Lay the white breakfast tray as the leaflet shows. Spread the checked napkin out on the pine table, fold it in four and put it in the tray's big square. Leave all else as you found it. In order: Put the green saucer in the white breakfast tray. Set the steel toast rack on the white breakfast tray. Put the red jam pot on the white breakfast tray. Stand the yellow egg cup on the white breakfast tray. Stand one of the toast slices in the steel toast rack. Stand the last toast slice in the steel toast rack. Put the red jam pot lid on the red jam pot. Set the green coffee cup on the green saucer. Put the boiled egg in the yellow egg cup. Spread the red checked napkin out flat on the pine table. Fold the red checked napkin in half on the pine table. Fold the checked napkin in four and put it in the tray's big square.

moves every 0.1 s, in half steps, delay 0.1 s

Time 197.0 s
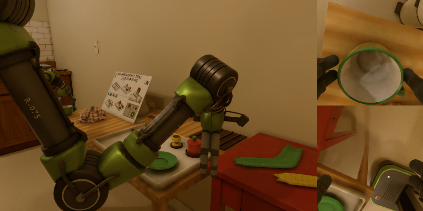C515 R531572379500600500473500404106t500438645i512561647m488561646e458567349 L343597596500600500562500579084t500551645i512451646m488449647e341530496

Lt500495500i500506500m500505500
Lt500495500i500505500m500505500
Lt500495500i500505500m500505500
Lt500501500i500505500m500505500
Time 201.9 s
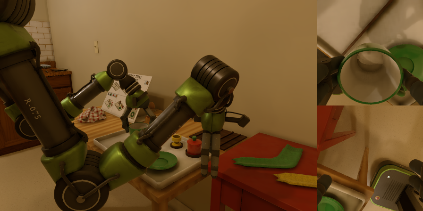C515 R531572379500600500473500404106t500438645i512561647m488561646e458567349 L480577446499600501598501479067t500544645i512460646m488459647e389562429

L587542435500516498500
L565542450500512498500
L544540467500508498500
L523534481
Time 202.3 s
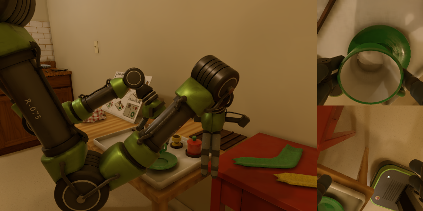C515 R531572379500600500473500404106t500438645i512561647m488561646e458567349 L495584434499600501595501470067t500544645i512460646m488459647e398557427

L511524492
L502514498500502498500
hold
hold
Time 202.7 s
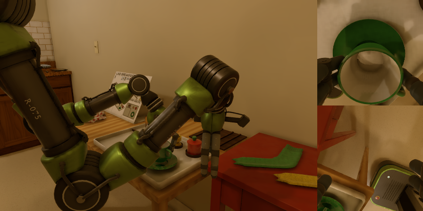C515 R531572379500600500473500404106t500438645i512561647m488561646e458567349 L498589432500600500595500468067t500544645i512460646m488459647e399557426

hold
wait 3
L496498503
hold
hold
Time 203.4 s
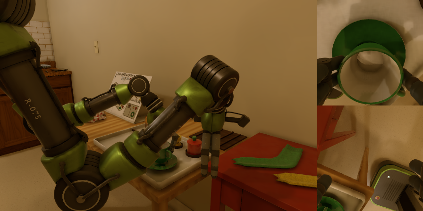C515 R531572379500600500473500404106t500438645i512561647m488561646e458567349 L498590432500600500594500467067t500544645i512460646m488459647e399557426

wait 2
L496498501
L494502501500498500500
L494506501
L494508501
L496510501
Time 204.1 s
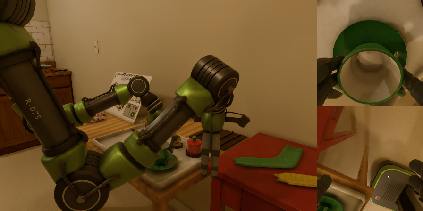C515 R531572379500600500473500404106t500438645i512561647m488561646e458567349 L497590432500600500595500468067t500544645i512460646m488459647e398557426

L496510501
L498510500
L498510498
L498510498
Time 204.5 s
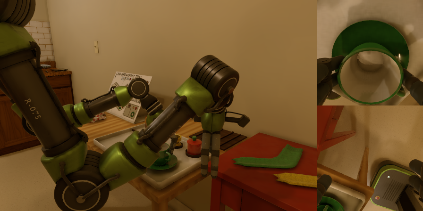C515 R531572379500600500473500404106t500438645i512561647m488561646e458567349 L497592433500600500595500468067t500544645i512460646m488459647e398558426

L498510498
L498508500
L498498500
hold
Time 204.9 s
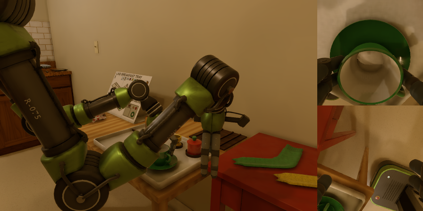C515 R531572379500600500473500404106t500438645i512561647m488561646e458567349 L497593432500600500595500468067t500544645i512460646m488459647e397558426

hold
hold
hold
hold
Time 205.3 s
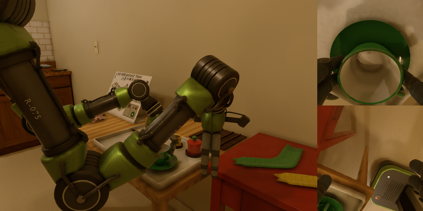C515 R531572379500600500473500404106t500438645i512561647m488561646e458567349 L497593432500600500595500468067t500544645i512460646m488459647e397558426

R499498504500496498500t500502500i500499500m500498500 L496498501t500490499i500509499m500509499
R500498510501492496500t500511500i500490500m500489500 Lt500495500i500504500m500504500
R500498522500484492500t500513500i500488500m500487500 Lt500501500i500499500m500499500
R502498532502478487500t500512500i500489500m500487500 Lt500502500i500498500m500498500
R504498542501470484500t500512500i500488500m500487500 L496496499t500503500i500497500m500497500
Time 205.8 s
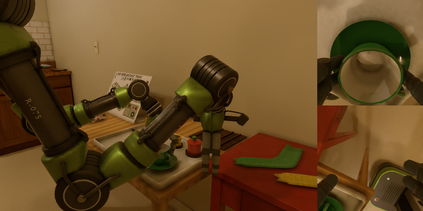C515 R532572381502600500478500402086t500448645i512552647m488551646e458567349 L497593433500600500595500468070t500546645i512459646m488458647e397558426

R506498548502464481500t500505500i500489500m500494500 L496492499t500503500i500496500m500496500
R506498552502460479500t500505500i500495500m500495500 L498482498t500509500i500490500m500490500
R507498554504458479500t500504500i500495500m500496500 L498468500t500511500i500487500m500488500
R507498556506458478500t500504500i500499500 L496450501t500508500i500490500
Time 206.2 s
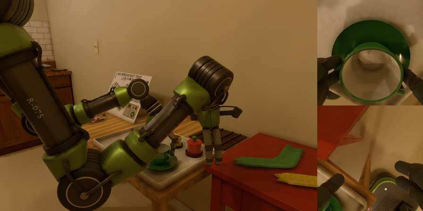C515 R534572388512599502497502400068t500456645i512542647m488542646e458567351 L497592432500600500595500468083t500552645i512452647m488451647e397558426

R507498556508458478500i500498500m500498500 L493434504500498502500t500503500
R507498556510458478500t500503500i500497500m500498500 L480428510500496500500
R507500554510458480500t500501500i500499500m500499500 L463430520500494500500
R507500554511458482500 L436446536498490500500
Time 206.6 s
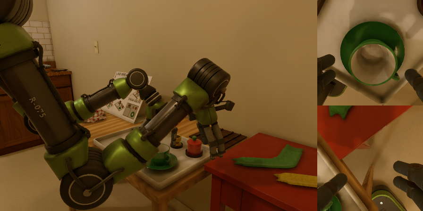C515 R536572397523597510521505402062t500460645i512539647m488539646e458566352 L496582433500600501595500469095t500557645i512444647m488445647e399557426

R507498554512458481500 L414462548498488500500
R509498553512458481500 L394478558500484500500
R509498553515458483500 L381488565500482502500
R509498553515458483500 L375494568500482502500
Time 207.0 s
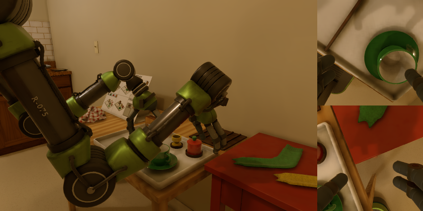C515 R538572406529593521544507410061t500460645i512539647m488539646e459566354 L483576441500600500597500476095t500557645i512444647m488444647e393560428

R509500553515458485500 L374496571500482502500
R509500553518458486500 L374498571500482502500
R511500553518460486500 L372498571500480502500
R510498547518462488500 L372498571500480500500
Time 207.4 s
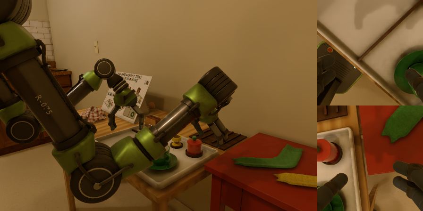C515 R540572415530588536564510424061t500460645i512539647m488539646e462565355 L463576453500600500599500486095t500557645i512444647m488444647e379566430

R508498541514466489500 L371498569500480500500
R504498532513474491500 L371498569500480500500
R503498524509482494500 L371498569500482502500
L374498571500482502500
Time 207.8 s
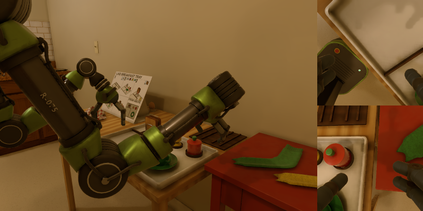C515 R541572421528584547576511436061t500460645i512539647m488539646e466563357 L446576463500600500600500496095t500557645i512444647m488444647e366569429

L376498570500482502500
L385498564500482502500
L397498556500484502500
L419498543500488502500
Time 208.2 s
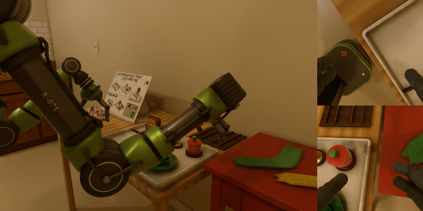C515 R541572423526582550579511440061t500460645i512539647m488539646e466563357 L424575476500600499600500507095t500557645i512444647m488444647e357571427

L443498530500492502500
R500498500 L465498517
hold
L493498504500498500500
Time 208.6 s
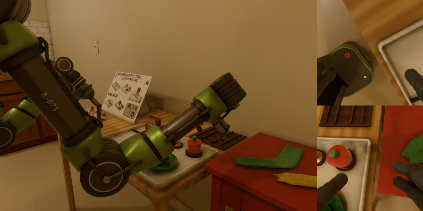C515 R541572423526582550579511440061t500460645i512539647m488539646e466563357 L415575481500600499599500511095t500557645i512444647m488444647e354571426

L498500500
hold
hold
R497498495498502500500
R496498489496508503500
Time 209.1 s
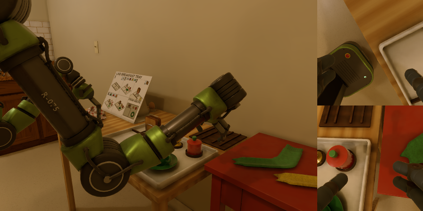C515 R542572423526582550579511440061t500460645i512539647m488539646e467563357 L415575481500600499599501512095t500557645i512444647m488444647e354571426

R492498479493516506500
R490498469491522506500
R488496460487530509500
R486496452484536511500
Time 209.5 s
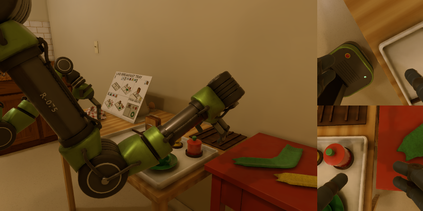C515 R541572421528584546575511434061t500460645i512539647m488539646e465563356 L415575481500600499599501512095t500557645i512444647m488444647e354571426

R485496448484540511500
R487498446482542514500
R487498446485542515500
R487496446485542515500
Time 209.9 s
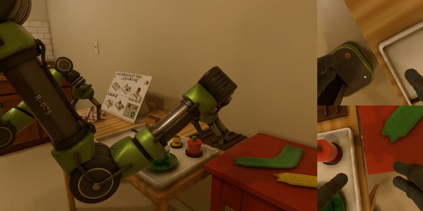C515 R539572413530590532559509420061t500460645i512539647m488539646e461565355 L415575481500600499599501512095t500557645i512444647m488444647e354571426

R487496446487542517500
R487498446487542517500
R487496446489542518500
R487498446489542518500
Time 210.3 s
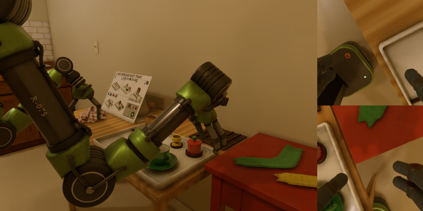C515 R537572405528594520540507409061t500460645i512539647m488539646e459566353 L415575481500600499599501512095t500557645i512444647m488444647e354571426

R487496446490542520500
R487498446492540520500
R489498445492540520500
R488498443494542520500
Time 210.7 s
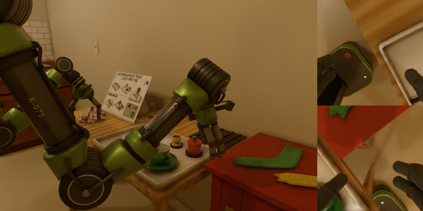C515 R535572395520598508515505401061t500460645i512539647m488539646e458566352 L415575481500600499599501512095t500557645i512444647m488444647e354571426

R488498443494542522500
R489496445496542521500
R490498449498538521500
R491498455499534516500
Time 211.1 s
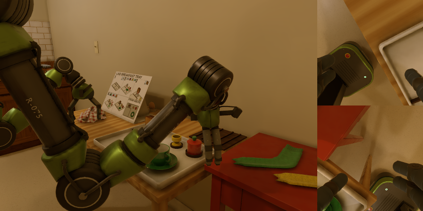C515 R533572386510600502491503400061t500460645i512539647m488539646e458567350 L415575481500600499599501512095t500557645i512444647m488444647e354571426

R492498463498526513500
R493498475498518509500
R495498485499510506500
hold
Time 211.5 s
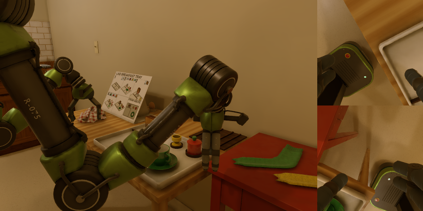C515 R532572379501600500475501403061t500460645i512539647m488539646e458567349 L415575481500600499599501512095t500557645i512444647m488444647e354571426

hold
hold
B500500501
B504499507
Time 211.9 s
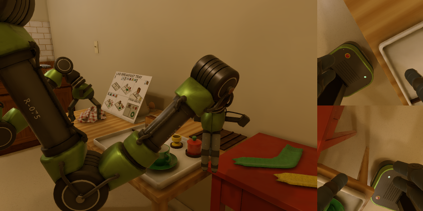C515 R531572379500600500473500404061t500460645i512539647m488539646e458567349 L415575481500600499599501512095t500557645i512444647m488444647e354571426

B512498518
B521496532
B530495544
B537494555
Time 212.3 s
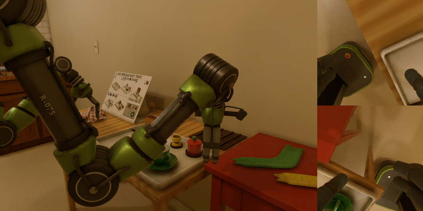C515 R534571392500600501479501402061t500460645i512539647m488539646e462567355 L412575487500600499598500519095t500557645i512444647m488444647e355571427

B543494565
B547493572
B550493576
B551493578
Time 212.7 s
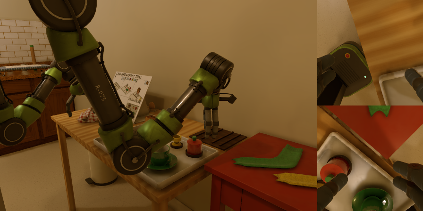C515 R541572434500600500499500400061t500460645i512539647m488539646e476567382 L403575504500600499593501537095t500557645i512444647m488444647e358571434

B551493579
B549493576
B545494571
B541494563
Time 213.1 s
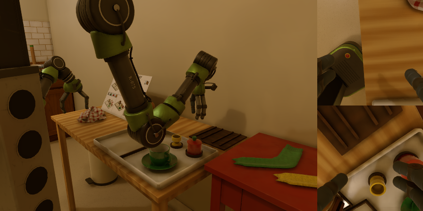C515 R539572478500600500518500402061t500460645i512539647m488539646e487567419 L389575519500600499584501555095t500557645i512444647m488444647e359571442

B535495554
B527495542
B519497530
B510498516
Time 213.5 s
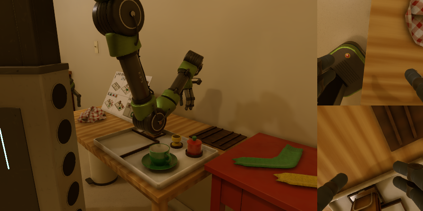C515 R530572513500600500534500406061t500460645i512539647m488539646e488567446 L376575529500600499574501568095t500557645i512444647m488444647e359571448

hold
hold
hold
hold
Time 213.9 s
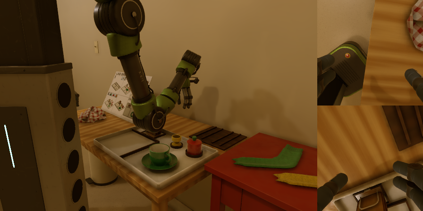C515 R528571518500600500537500407061t500460645i512539647m488539646e488567450 L374575529500600499572500570095t500557645i512444647m488444647e359571449

hold
hold
hold
hold
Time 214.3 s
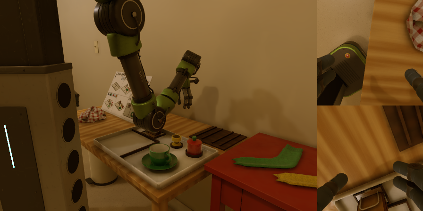C515 R528572519500600500537500407061t500460645i512539647m488539646e488567450 L374575530500600499572501570095t500557645i512444647m488444647e359571449

R497498505502496500500
R495500515505492497500
R490502531509484496500
R486504544513476493500
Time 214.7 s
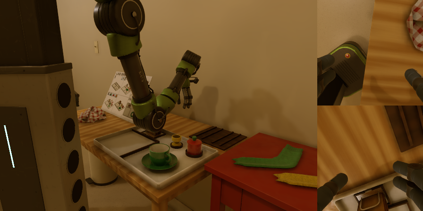C515 R528572520500600502539501408061t500460645i512539647m488539646e488567450 L374575530500600499572501570095t500557645i512444647m488444647e359571449

R481504557517468492500
R479504568521462492500
R477506576523458491500
R477506578525456491500
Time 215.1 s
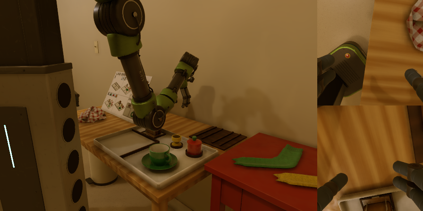C515 R525573529503599511555507416061t500460645i512539647m488539646e488566452 L374575530500600499572501570095t500557645i512444647m488444647e359571449

R476508580524456489500
R473512579524456489500
R471516579524456489500
R469518580525458491500
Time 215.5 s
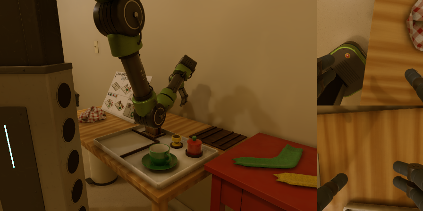C515 R522574543505597524574513434061t500460645i512539647m488539646e488565456 L374575530500600499572501570095t500557645i512444647m488444647e359571449

R467520580525458491500
R465524581523458491500
R466526582524456489500
R462526585524456489500
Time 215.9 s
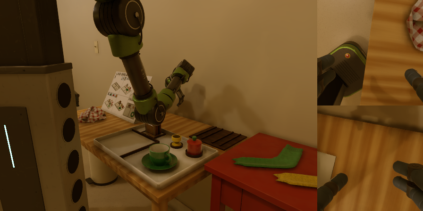C515 R517578556503593537588516455061t500460645i512539647m488539646e489564460 L374575530500600499572501570095t500557645i512444647m488444647e359571449

R459528590525456491500
R452530597523456491500
R446532605523460491500
R437530613521464492500
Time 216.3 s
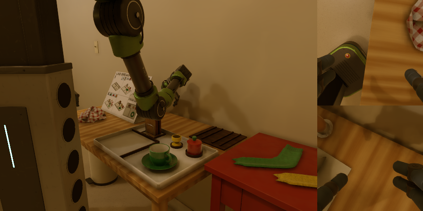C515 R511583572497587549597515479061t500460645i512539647m488539646e490561467 L374575530500600499572501570095t500557645i512444647m488444647e359571449

R432528616517470492500
R428524617513478495500
R427518611507486496500
R425514605
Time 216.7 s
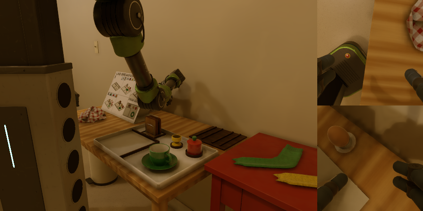C515 R500588591492583555599512497061t500460645i512539647m488539646e490554478 L374575530500600499572501570095t500557645i512444647m488444647e359571449

R432508596
R436506585
R447502570
R456502556
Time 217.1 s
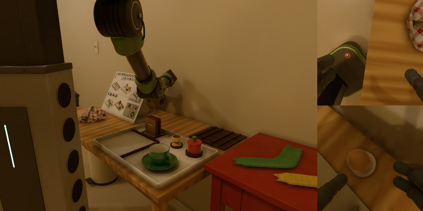C515 R490590607491583556599511499061t500460645i512539647m488539646e488545491 L374575530500600499572501570095t500557645i512444647m488444647e359571449

R467500539
R477500527
hold
R495498505
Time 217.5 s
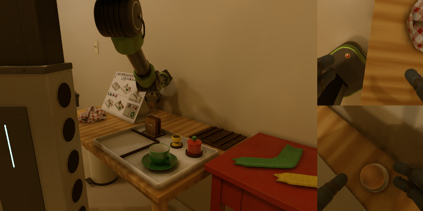C515 R485590614491583556599511499061t500460645i512539647m488539646e486538498 L374575530500600499572501570095t500557645i512444647m488444647e359571449

hold
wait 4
R501498496
hold
hold
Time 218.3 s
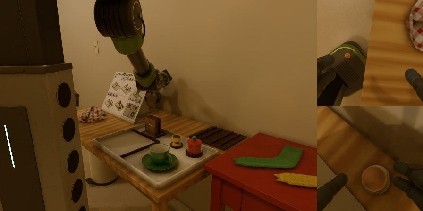C515 R484590614491582556599511499061t500460645i512539647m488539646e486537499 L374575530500600499572501570095t500557645i512444647m488444647e359571449

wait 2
R500506498
R500516498
R500532498
R498542498
